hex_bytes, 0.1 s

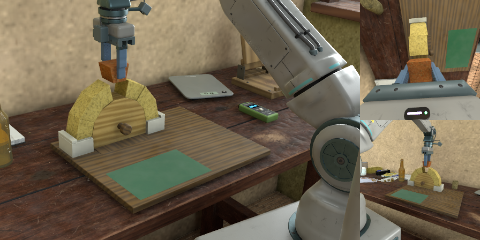R -145 366 1116, 0 100 0, 66 0 -75, 51. Camera 569, 2 40 91, 100 -5 0

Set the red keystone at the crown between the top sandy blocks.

7FE80085A7FF80080F9B7
